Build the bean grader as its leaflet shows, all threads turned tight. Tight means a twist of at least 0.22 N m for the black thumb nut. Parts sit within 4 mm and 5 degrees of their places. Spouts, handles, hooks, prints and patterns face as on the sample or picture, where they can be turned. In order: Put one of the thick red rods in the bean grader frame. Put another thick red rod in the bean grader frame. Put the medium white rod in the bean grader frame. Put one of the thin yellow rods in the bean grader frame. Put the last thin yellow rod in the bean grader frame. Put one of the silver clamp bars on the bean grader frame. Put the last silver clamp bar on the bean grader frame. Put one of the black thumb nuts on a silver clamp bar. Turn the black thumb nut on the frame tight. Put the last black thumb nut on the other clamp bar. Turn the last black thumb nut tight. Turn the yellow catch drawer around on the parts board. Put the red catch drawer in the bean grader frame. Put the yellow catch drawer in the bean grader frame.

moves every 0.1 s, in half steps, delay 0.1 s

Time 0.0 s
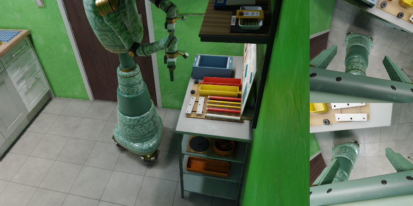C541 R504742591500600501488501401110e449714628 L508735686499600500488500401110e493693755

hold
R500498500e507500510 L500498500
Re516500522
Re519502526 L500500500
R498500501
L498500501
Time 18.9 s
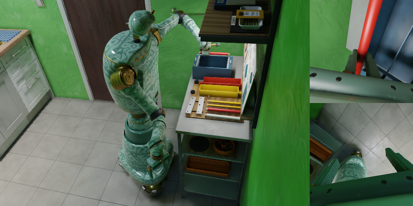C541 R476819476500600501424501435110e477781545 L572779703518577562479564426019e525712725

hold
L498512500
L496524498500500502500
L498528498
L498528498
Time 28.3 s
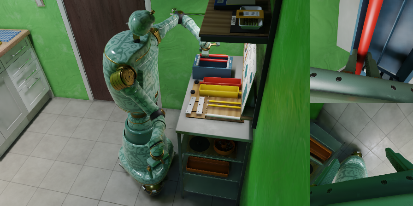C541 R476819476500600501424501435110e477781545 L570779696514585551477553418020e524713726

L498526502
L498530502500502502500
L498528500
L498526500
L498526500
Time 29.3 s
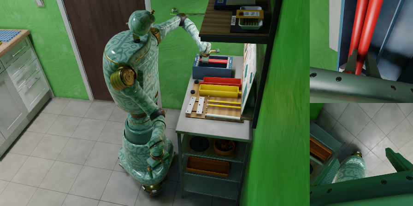C541 R476819476500600501424501435110e477781545 L570794696514585551476553419020e527716724

hold
hold
L500500500500500500510
L500500500500500500504
hold
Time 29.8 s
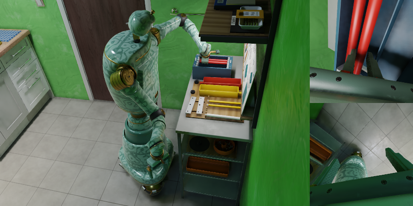C541 R476819475500600501424501435110e477781545 L570794696514585552476553419024e528717723

hold
L498498500
L496484492
L495468486
L495458484
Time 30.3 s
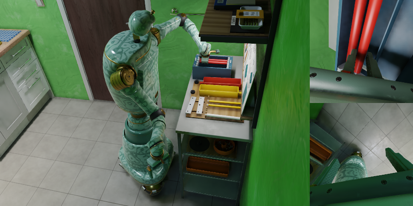C541 R476819476500600501424501435110e477781545 L569790694514585551476553419024e527716723

L497456488
L498460492
L499466488498500500500
L496468458494500502500
L493466424490500504500
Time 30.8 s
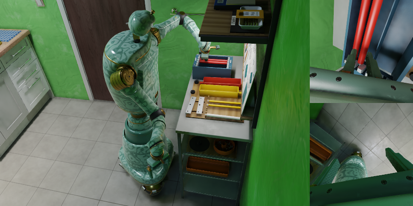C541 R476819476500600501424501435110e477781545 L569782689514586549476551417024e528713723

L493466392488500503500
L492470375486500503500
L490478363484500505500
L490488363482500505500
L488504361482500505500
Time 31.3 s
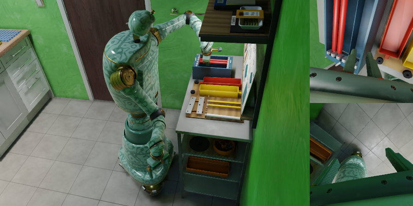C541 R476819476500600501424500435110e477781545 L566775654510592537474538411024e543706704

L488516363482500505500
L490524363482500505500
L490528361482500505500
L490532363482500505500
L488532361480500505506
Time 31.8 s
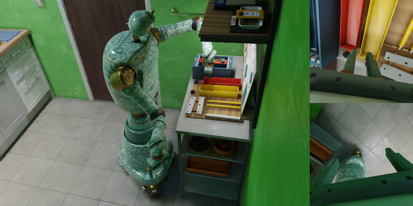C541 R476819476500600501424500435110e477781545 L564781623506597525473525407024e552709678

L488532361480500503500
L490532361482500503500
L492532364482500503500
L492532366482500505500
L492530373482502503500
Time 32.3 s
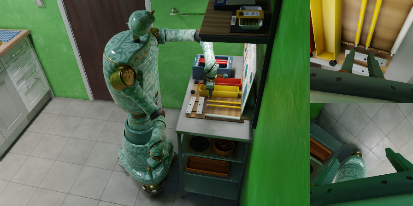C541 R476819476500600501424500435110e477781545 L561790584501600509473509404030e553718652

L491528385482502503500
L494522412486500501500
L497516438490500500500
L499508470
hold
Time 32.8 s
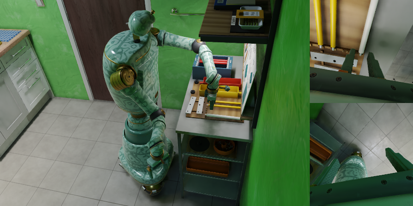C541 R476819476500600501424501435110e477781545 L560794567500600501472501404030e548724636

hold
hold
hold
L506510498
L514524497
L520544495
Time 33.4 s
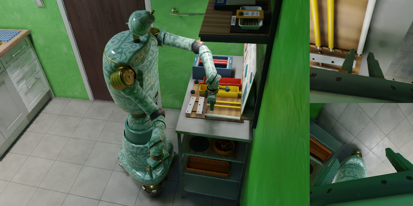C541 R476819476500600501424501435110e477781545 L561795567500600500472500404030e547726636

L524554495
L518556495
L508548496
L502538500
L500528502
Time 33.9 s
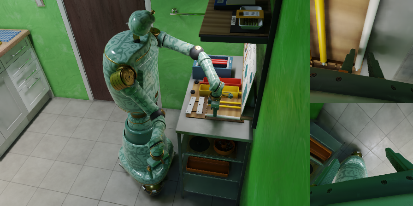C541 R476819476500600501424501435110e477781545 L565808565500600500472500404030e544734631

L500516500
hold
hold
L500498502500500500481
L500498502
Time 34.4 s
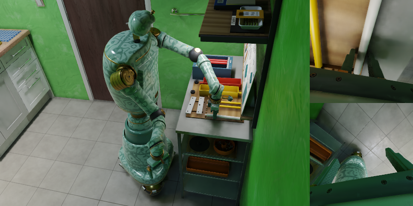C541 R476819476500600501424501435110e477781545 L565811565500600500472500404017e543736631

hold
hold
hold
L500498500500500500490
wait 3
L498478500
L498456504
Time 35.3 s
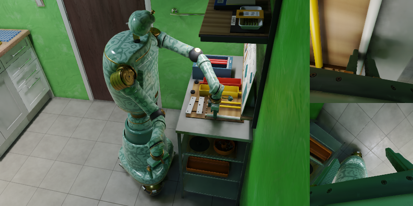C541 R476819476500600501424501435110e477781545 L565810565500600500472500404016e544735631

L495430526502500498500
L491420556506500498500
L486428593512500499500
L482446621516500497500
L482454637518500497500
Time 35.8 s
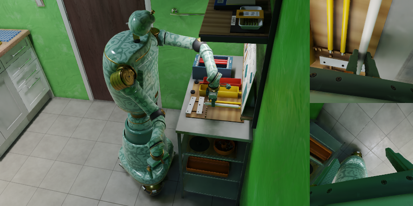C541 R476820476500600501424501435110e477781545 L562792586504600508472509404016e552722649

L484458639518500497500
L490458640518498497500
L498456640520498497500
L504456638520500497500
L510458639520500497500
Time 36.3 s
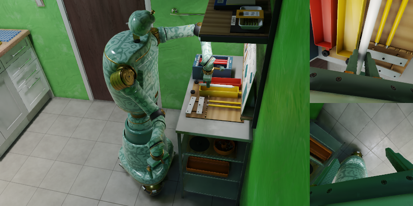C541 R476819476500600501424501435110e477781545 L561782618507597521473522406016e553710676

L514460639518500497500
L516462641518498495500
L514470641518500495500
L515480645520500495500
L515496645520500497500e448514594
